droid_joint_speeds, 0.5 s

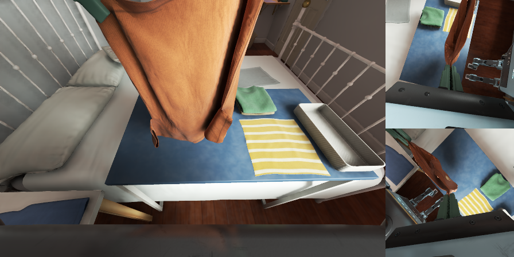R joints 152 24 -62 81 -65 112 11, 451 -93 1257, 14 30 -94, 89 -46 -2, 3. L joints 150 44 -73 98 -55 89 -20, 455 131 1196, 12 -52 -84, -99 -7 -10, 3. Torso joints 337. Base. Head 0 52. Camera 212 0 1231, 62 0 -78, 0 -100 0

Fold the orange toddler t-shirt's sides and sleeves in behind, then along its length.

[0.02, 0.02, -0.05, 0.01, 0.04, -0.03, -0.55, 0.97, 0.17, -0.15, -0.02, -0.23, -0.01, 0.32, -0.08, 0.97, 0.001, 0.000, 0.000, 0.000, 0.00, 0.00]
